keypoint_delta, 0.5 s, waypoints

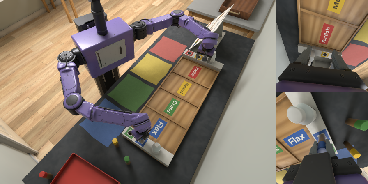R -3 891 302, 0 100 0, -77 0 -64, 27. L 425 818 820, 13 97 22, -86 0 51, 68. Base. Camera 1800, -2 83 56, 100 3 0

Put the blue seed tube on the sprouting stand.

R500515500480501482521501516 L500500500 B500500500
